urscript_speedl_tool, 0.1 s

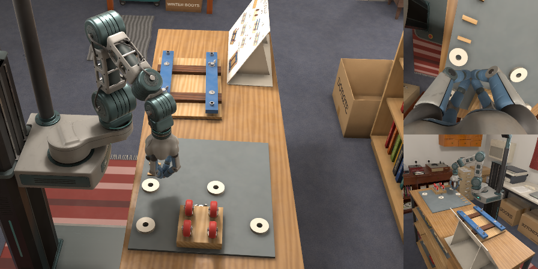R -96 1206 1173, 0 100 0, 87 0 -49, 7, tips 0 -11 158, 13 0 157, 0 15 157, -15 0 158. Base. Camera 1308, 2 67 75, 100 -2 0

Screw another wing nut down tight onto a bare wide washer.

speedl(in_tool([0.279, 0.037, -0.031, -0.01, -0.03, -1.20]), a=5)
rq_move(255)
set_thumb([0.000, 0.000, 0.000])
set_index([0.000, 0.000, 0.000])
set_middle([0.000, 0.000, 0.000])
set_ring([0.000, 0.000, 0.000])
set_base([0.000, 0.000, 0.00])
